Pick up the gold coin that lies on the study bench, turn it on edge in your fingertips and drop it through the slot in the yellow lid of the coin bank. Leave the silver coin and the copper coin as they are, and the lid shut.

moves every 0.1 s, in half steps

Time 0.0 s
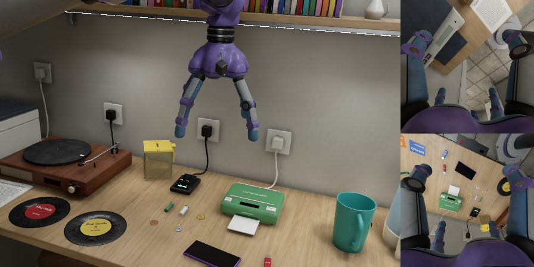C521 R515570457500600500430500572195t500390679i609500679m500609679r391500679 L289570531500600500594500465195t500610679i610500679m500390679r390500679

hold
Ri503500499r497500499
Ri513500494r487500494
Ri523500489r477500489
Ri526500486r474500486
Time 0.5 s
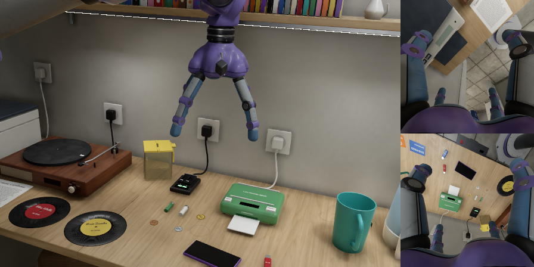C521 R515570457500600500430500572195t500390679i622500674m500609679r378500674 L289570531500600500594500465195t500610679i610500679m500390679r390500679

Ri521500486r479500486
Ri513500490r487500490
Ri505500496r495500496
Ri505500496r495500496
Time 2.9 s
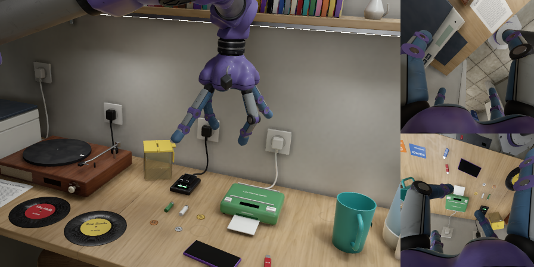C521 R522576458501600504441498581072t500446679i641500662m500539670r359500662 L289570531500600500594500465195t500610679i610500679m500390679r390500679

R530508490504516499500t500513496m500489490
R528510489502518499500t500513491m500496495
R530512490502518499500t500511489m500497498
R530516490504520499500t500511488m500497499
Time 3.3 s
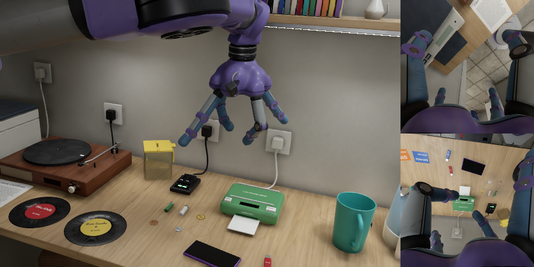C521 R529578456503600506452496588048t500463669i641500662m500531663r359500662 L289570531500600500594500465195t500610679i610500679m500390679r390500679

R530518490504520499500t500510494m500498499
R529522492504520499500t500504500i503500497m500492496r497500497
R529524492502522499500t500495504i505500496m500499500r495500496
R529528493502524501500t500499498
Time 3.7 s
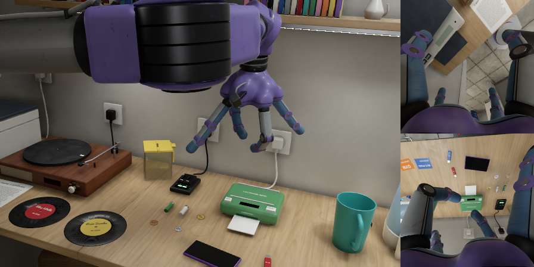C521 R535583454504600509467493594041t500466667i642500661m500527661r358500661 L289570531500600500594500465195t500610679i610500679m500390679r390500679

R526530495504524501500t500502496
R524532496504524501500t500504496m500501501
R521536500504526501500t500503498
R518538501502526501500t500508495i499500500m500490494r501500500
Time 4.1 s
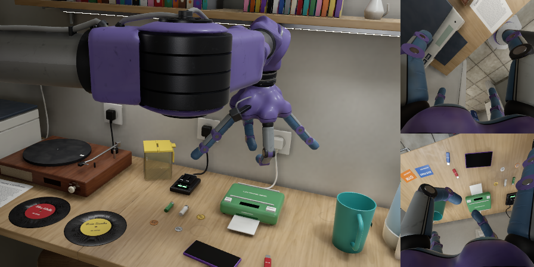C521 R540590453504599511485490598037t500471662i644500659m500528662r356500659 L289570531500600500594500465195t500610679i610500679m500390679r390500679

R515540504502526501500t500501500i502500498m500499500r498500498
R514542508501526502500t500499502i504500496m500502502r496500496
R509542513501524502500i503500497m500505503r497500497
R506542516501524502500i505500496r495500496
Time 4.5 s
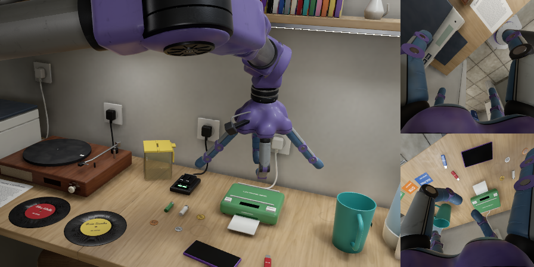C521 R542598455505599511502489599036t500472663i642500661m500527663r358500661 L289570531500600500594500465195t500610679i610500679m500390679r390500679

R501544519501524504500
R495544524501524504500
R491544526501524504500i503500497r497500497
R488544528499524504500
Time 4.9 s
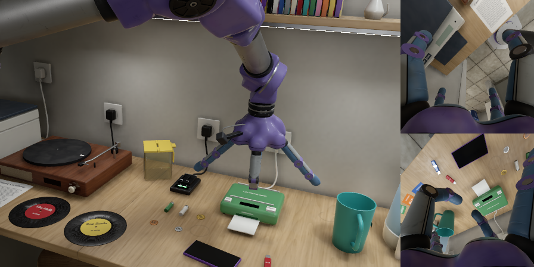C521 R542609460503599510523489597037t500471663i644500659m500528663r356500659 L289570531500600500594500465195t500610679i610500679m500390679r390500679

R485542531499522504500
R482540536499522504500i503500497r497500497
R477536537499520504500
R473536538499518504500
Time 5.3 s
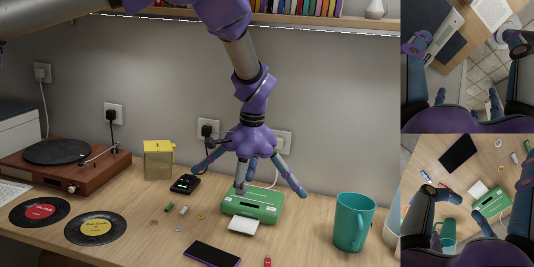C521 R538617467502600508536492593037t500471663i643500660m500528663r357500660 L289570531500600500594500465195t500610679i610500679m500390679r390500679

R472532540498518501500
R470530541498518501500
R467526543497516503500
R467522543497514503500
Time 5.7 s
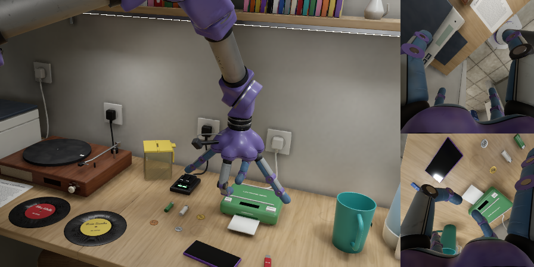C521 R531623475501600506549495587037t500471663i643500660m500528663r357500660 L289570531500600500594500465195t500610679i610500679m500390679r390500679

R465518542498514501500
R465516542499514502500
R466514540499512502500
R466512538498510501500
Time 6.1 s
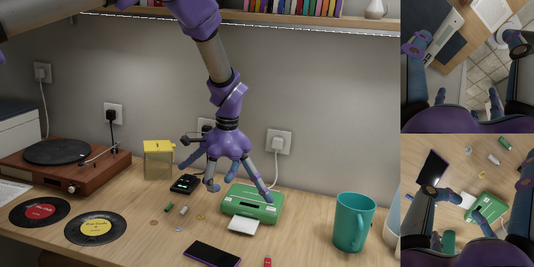C521 R523627485500600504558497581037t500471663i643500660m500528663r357500660 L289570531500600500594500465195t500610679i610500679m500390679r390500679

R465508536498508501500
R468506535497508503500
R472506532496508505500
R474504532496506507500
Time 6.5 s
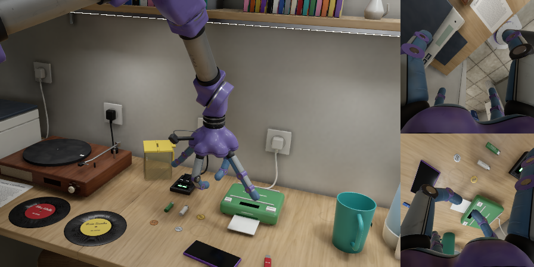C521 R517628491503600505563494577037t500471663i643500660m500528663r357500660 L289570531500600500594500465195t500610679i610500679m500390679r390500679

R476502533492506508500
R470504539488506507500
R462504548488508507500
R456504552
R453504556486510506500
R450504559
hold
R450504561
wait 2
R459500534
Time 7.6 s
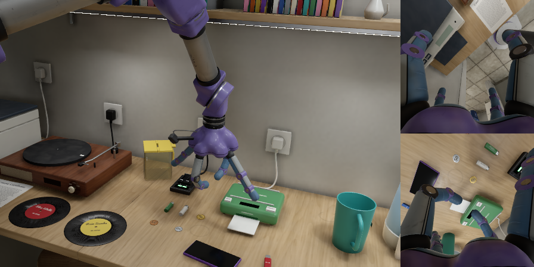C521 R517628491502600506563494578037t500471663i643500660m500528663r357500660 L289570531500600500594500465195t500610679i610500679m500390679r390500679

R469496506
R481488472
R508478440
R526474420492500500500
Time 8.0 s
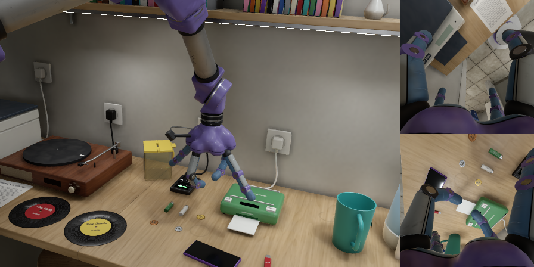C521 R515626485500600500566500575037t500471663i643500660m500528663r357500660 L288570532500600500594500465195t500610679i610500679m500390679r390500679

R522468415495500496500
R519462418491500493500
R516460421490500493500
R514458419488500492500
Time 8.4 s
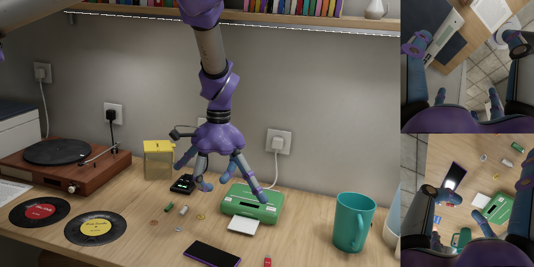C521 R519618467503600496566501575037t500471663i643500660m500528663r357500660 L289570531500600500594500465195t500610679i610500679m500390679r390500679

R510458418486500492500
R507460423486502492500
R504464426487502494500
R502474440489500495500
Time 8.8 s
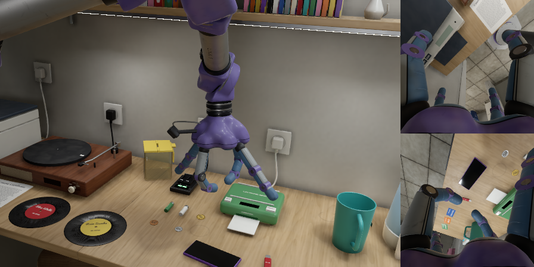C521 R521611452508599489567503574037t500471663i643500660m500528663r357500660 L289570531501600500594500465195t500610679i610500679m500390679r390500679

R499486458
R496490468494500498500
R496492470
R495494474496500499500
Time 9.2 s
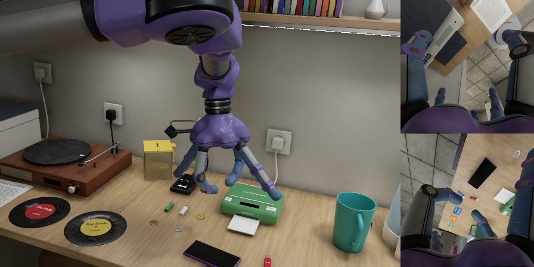C521 R520607443510598485567505574037t500471663i643500660m500528663r357500660 L289570531500600500594500465195t500610679i610500679m500390679r390500679

R488510490501500502500
R479528509509500507500
R471540521514500508500
R471542529518500509500
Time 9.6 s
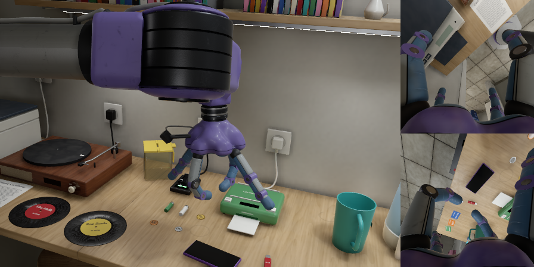C521 R516612444506599490566503575037t500471663i643500660m500528663r357500660 L289570531500600500594500465195t500610679i610500679m500390679r390500679

R470542533520500512500
R471540531520500512500
R473536530518500511500
R471534531518500511500
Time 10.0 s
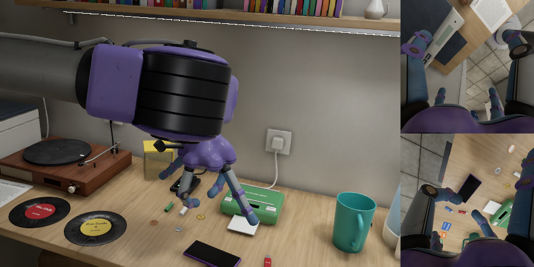C521 R509620451498600503566499575037t500471663i643500660m500528663r357500660 L289570531500600500594500465195t500610679i610500679m500390679r390500679

R471534531520500512500
R471534529521500514500
R474530528520500512500
R479524531518500511500
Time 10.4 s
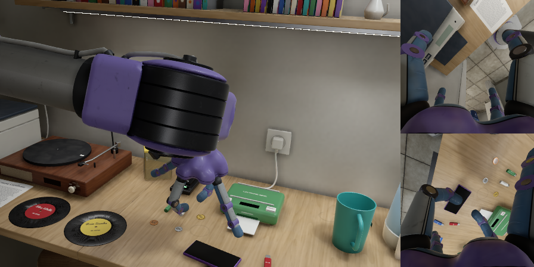C521 R503627457489598517567495574037t500471663i643500660m500528663r357500660 L289570531500600500594500465195t500610679i610500679m500390679r390500679

R480522534516500511500
R487518532510502507500
R498508531
R506500531499500498500
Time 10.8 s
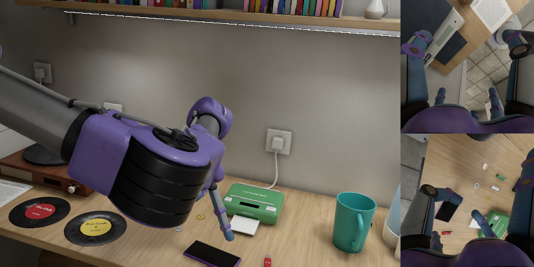C521 R500630463484596524567493574037t500471663i643500660m500528663r357500660 L289570531500600500594500465195t500610679i610500679m500390679r390500679

R510500530495500495500
R509500527495500496500
R504500516
hold
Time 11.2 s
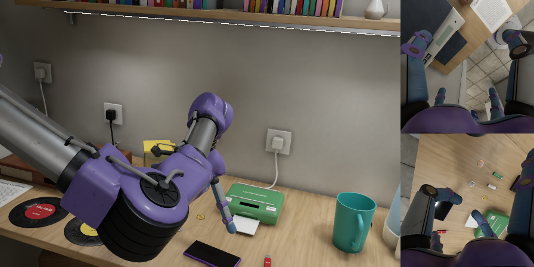C521 R502630470485596522567494574037t500471663i643500660m500528663r357500660 L289570531500600500594500465195t500610679i610500679m500390679r390500679

hold
R500500500501500498500
hold
hold
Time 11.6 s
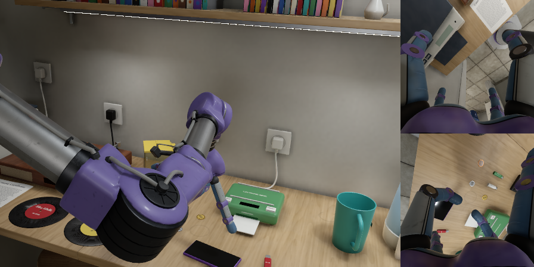C521 R502630470486597522567493574037t500471663i643500660m500528663r357500660 L289570531500600500594500465195t500610679i610500679m500390679r390500679

R509500521495500496500
R513498543490500493500
R514498556488500492500
R515498558486500492500
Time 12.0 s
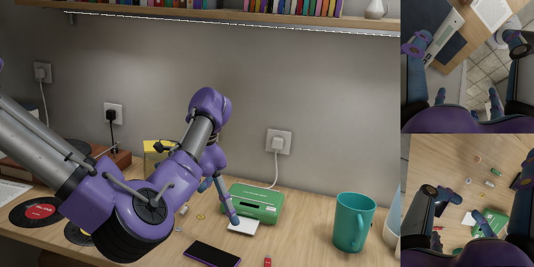C521 R504630476489598516567495574037t500471663i643500660m500528663r357500660 L289570531500600500594500465195t500610679i610500679m500390679r390500679

R518498569484500489500
R519496580481500486500
R519494582483502487500
R517494581485500487500
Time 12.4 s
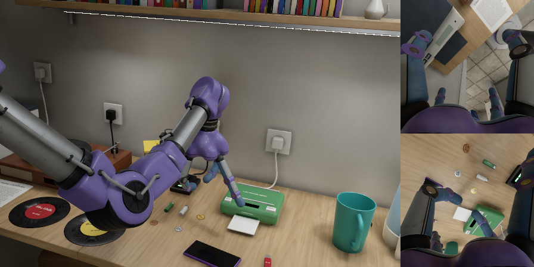C521 R509629491496600505567499575037t500471663i643500660m500528663r357500660 L289570531500600500594500465195t500610679i610500679m500390679r390500679

R511496557490500491500
R503496528
hold
hold
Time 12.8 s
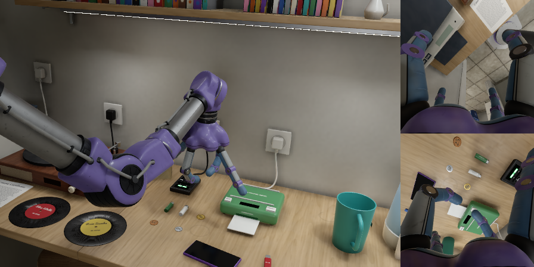C521 R511629498499600500567501575037t500471663i643500660m500528663r357500660 L289570531500600500594500465195t500610679i610500679m500390679r390500679

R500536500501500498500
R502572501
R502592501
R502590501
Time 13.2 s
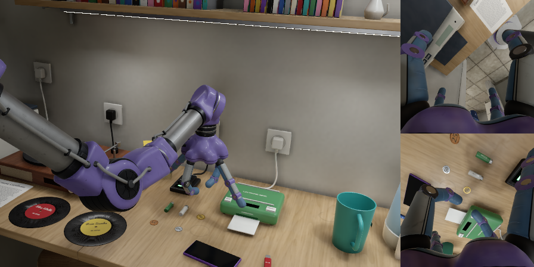C521 R511641499500600500567501575037t500471663i643500660m500528663r357500660 L289570531500600500594500465195t500610679i610500679m500390679r390500679

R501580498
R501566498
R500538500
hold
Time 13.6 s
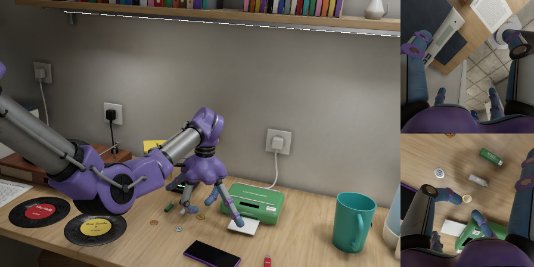C521 R511654499500600500567500575037t500471663i643500660m500528663r357500660 L289570531500600500594500465195t500610679i610500679m500390679r390500679

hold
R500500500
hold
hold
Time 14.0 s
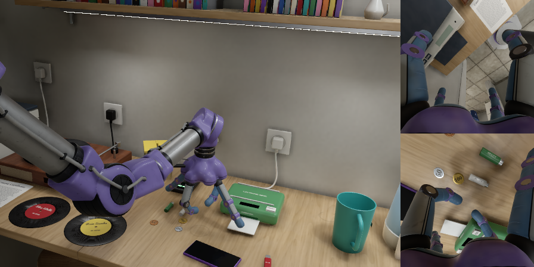C521 R511654499500600500567500575037t500471663i643500660m500528663r357500660 L289570531500600500594500465195t500610679i610500679m500390679r390500679

hold
R479492492500504500500
R459484482500508500500
R449488475500512500500
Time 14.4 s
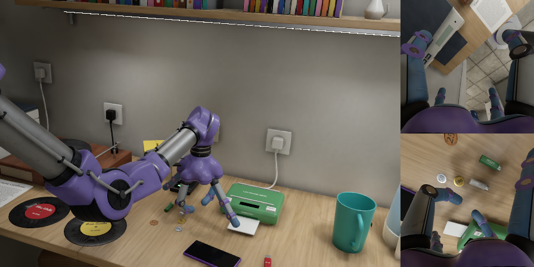C521 R507653497500600500569500573037t500471663i643500660m500528663r357500660 L289570531500600500594500465195t500610679i610500679m500390679r390500679

R451500476499514502500
R454512479499512502500
R463514484498508501500
R479510492
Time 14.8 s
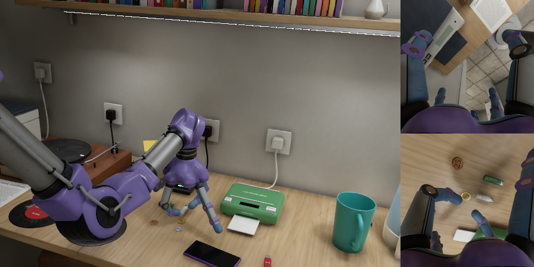C521 R497654492500600500575500567037t500471663i643500660m500528663r357500660 L289570531500600500594500465195t500610679i610500679m500390679r390500679

R492504498
R500502500500500500500
R500500500
hold
R500502500
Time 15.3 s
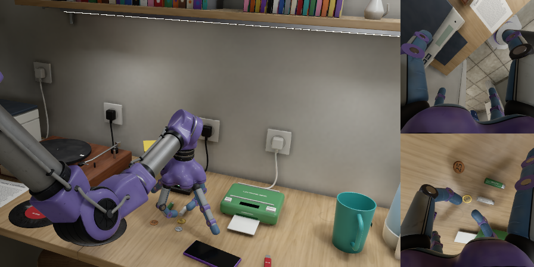C521 R496654492500600500575500566037t500471663i643500660m500528663r357500660 L289570531500600500594500465195t500610679i610500679m500390679r390500679

R501514498
R501528498
R501530498
R501526498
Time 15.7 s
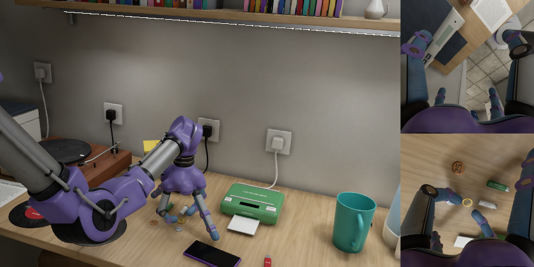C521 R497660492500600500575500566037t500471663i643500660m500528663r357500660 L289570531500600500594500465195t500610679i610500679m500390679r390500679

R501522498
R500520500
R500510500
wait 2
Rt500504501i503500497m500496501r497500497
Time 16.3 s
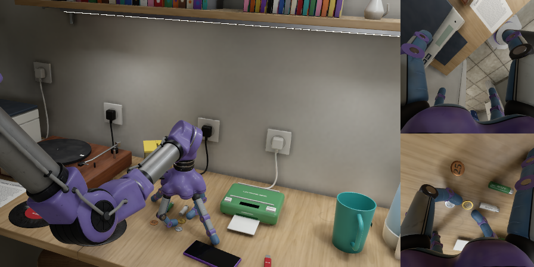C521 R497662492500600500575500566036t500472662i643500660m500528662r357500660 L289570531500600500594500465195t500610679i610500679m500390679r390500679

hold
Rt500504500m500496500
Rt500504500i503500497m500495500r497500497
Rt500504500
